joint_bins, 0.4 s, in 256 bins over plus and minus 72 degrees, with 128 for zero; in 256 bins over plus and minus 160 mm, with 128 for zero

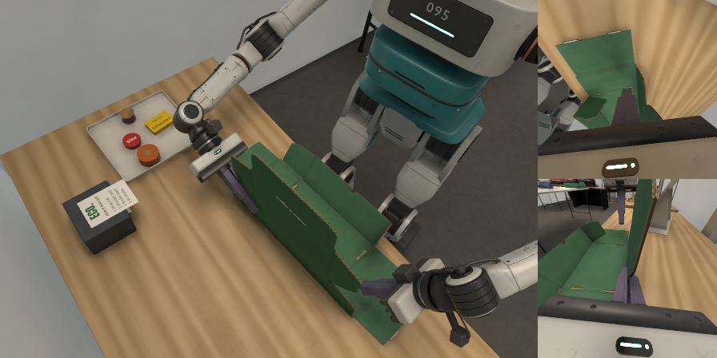R joints 39 25 -27 60 100 -77 -80, 562 -95 68, 8 90 -42, 99 -13 -7, 3. L joints 91 44 -110 72 -54 60 96, 554 208 85, 2 -48 -88, 99 -13 9, 0. Torso joints 364. Base. Camera 925 218 947, -42 -33 -85, -66 75 4

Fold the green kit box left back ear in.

128 128 128 128 128 128 128 1 116 106 138 78 141 145 103 0 128 128 128 128
